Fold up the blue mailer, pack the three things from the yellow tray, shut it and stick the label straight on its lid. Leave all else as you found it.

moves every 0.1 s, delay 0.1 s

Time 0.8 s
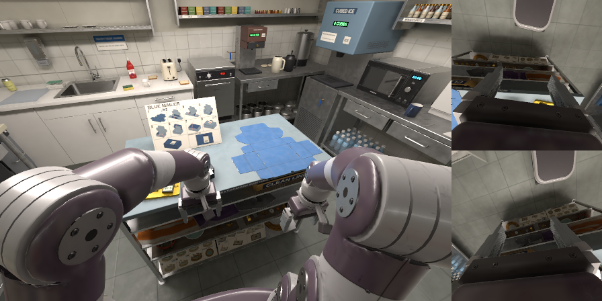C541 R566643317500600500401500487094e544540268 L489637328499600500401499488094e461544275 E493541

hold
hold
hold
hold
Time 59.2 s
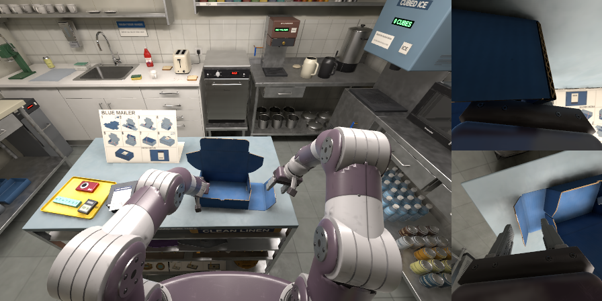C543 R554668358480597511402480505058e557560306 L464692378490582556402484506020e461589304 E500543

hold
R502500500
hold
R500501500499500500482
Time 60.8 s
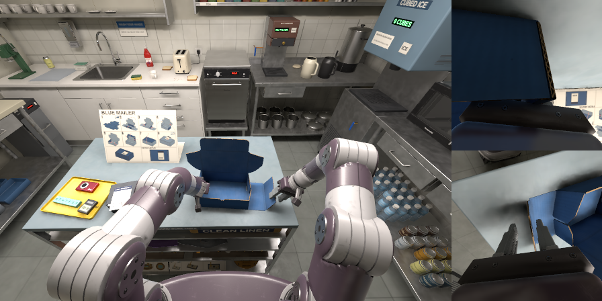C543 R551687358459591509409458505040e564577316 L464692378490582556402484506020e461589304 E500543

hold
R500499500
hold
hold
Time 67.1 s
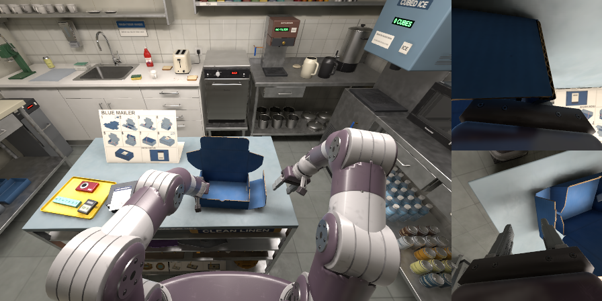C544 R554675359463593508407463506058e563569313 L464691378490582557402484507020e461589303 E500543

R481514500501500504500
R482503500501500503500 L496504500503499507500
R482501500501500503500
R476498501501500508500
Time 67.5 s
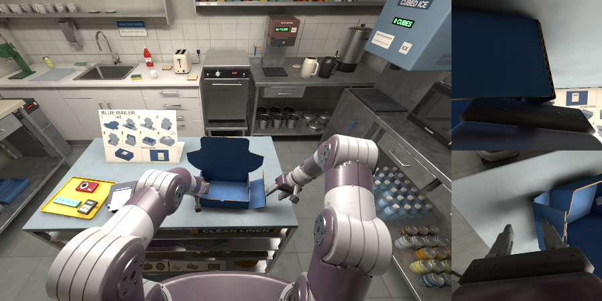C544 R547681359458590509410457506058e562572315 L464691378490582557402484507020e461589304 E500543

R469495502501500513500
R469495502501500509500
R473498501
R478500501500500498500
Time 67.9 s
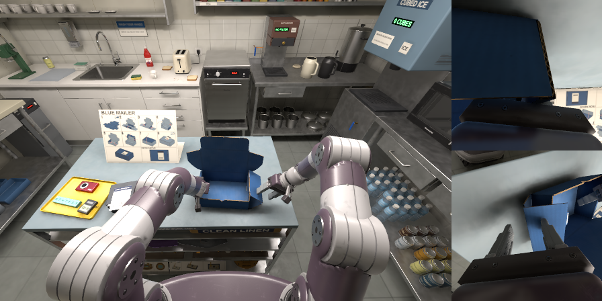C544 R535680360447584510416447505058e558573316 L464691378490582557402484507020e461589304 E500543

R482501501499500496500
R489500500500500496500
hold
hold
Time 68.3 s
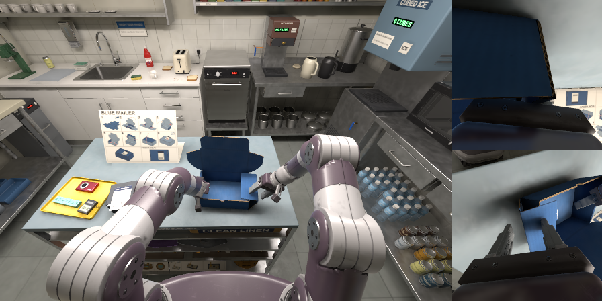C544 R530680360451587510413451506058e554572316 L464691378490582557402484506020e461589304 E500543

L497504500
hold
hold
R482498501500499499486
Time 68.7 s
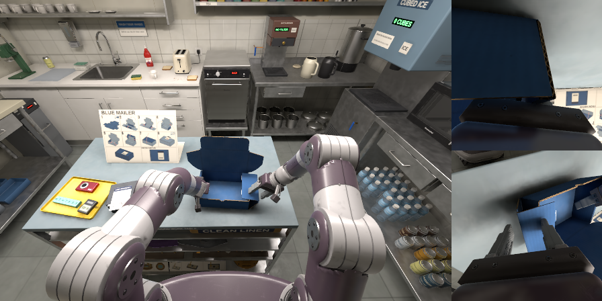C544 R530680360451587510413451505058e554572316 L464691378490582557402484507020e461589304 E500543

R468497503499499498500
R472498504499500493500
R485501504499500487500
R494504505498500481500
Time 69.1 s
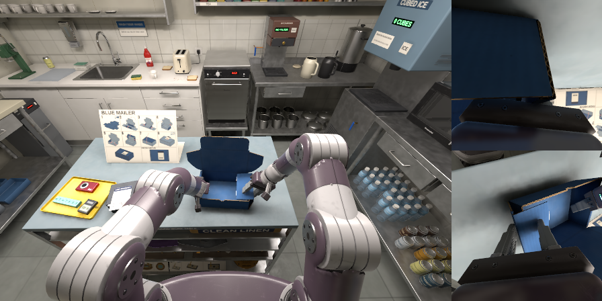C543 R520680361458591509409458505044e545570316 L464691378490582557402484506020e461589304 E500543

R498507507498500475500
R501510509498500473500
R503511511499500475500
R505511512500501481500
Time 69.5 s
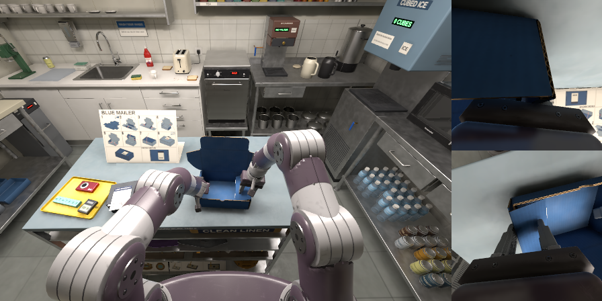C543 R519683364492600505400492505044e533572319 L464691378490582557402484506020e462589304 E500543

R506511511501501486500
R507512510501500489500
R506511508500500491500
R504506505500500494500
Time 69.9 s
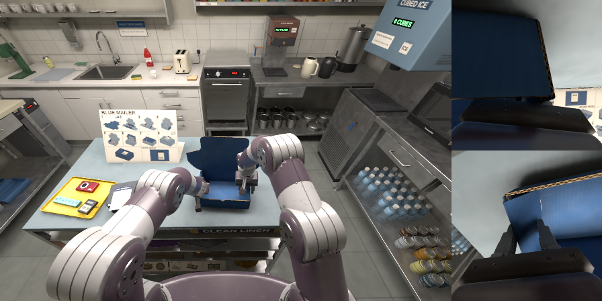C544 R521688369511599506401511505044e528579322 L464691378490582557402484506020e462589304 E500543

hold
hold
hold
R506502503509499499496
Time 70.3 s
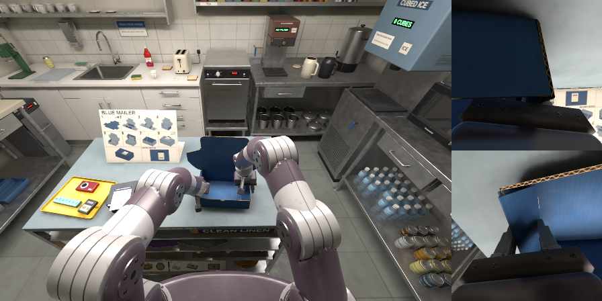C543 R521689370515599506401514505044e527579323 L464691378490582557402484506020e462589304 E500543

R509503508518498497500
R509502509522497497496
R508501509522496498500
R507501509520496498496 L496504500503500507490
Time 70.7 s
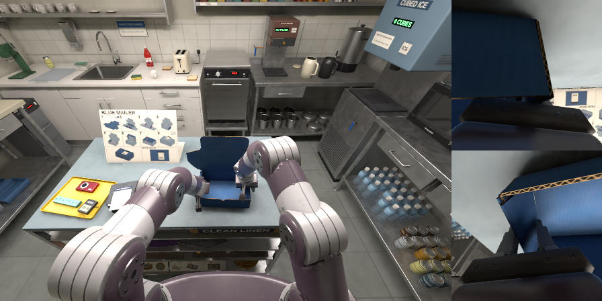C543 R523689373516594531401515506037e527578317 L465691378490582556402484506020e462588304 E500543

R506501508519497498500
R506500506516498499496
R506500504512499499500 L496504499
R506500503507500498496
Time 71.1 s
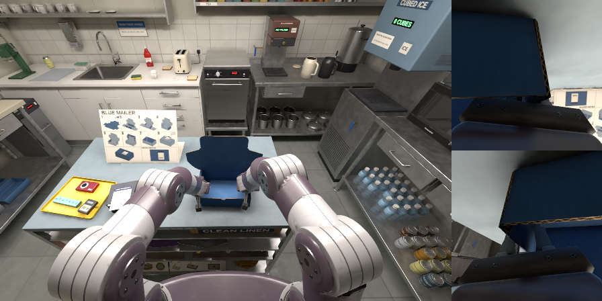C543 R524690376513584553401513505032e530585307 L465691378490582556401484505019e462589304 E500543

hold
R505500501501501499496
hold
R505500501500500498496
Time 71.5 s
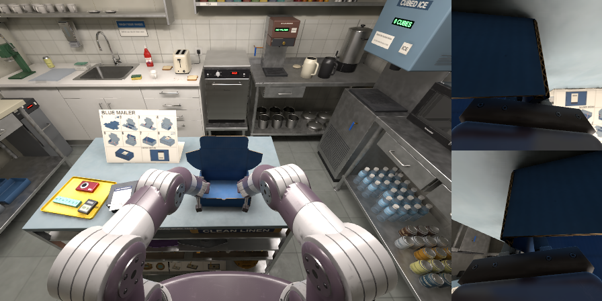C544 R524690376513582556401513505026e530586305 L465691378490582556401484505019e462588304 E500543

hold
R505500501500501498496
hold
R506499501501501499496
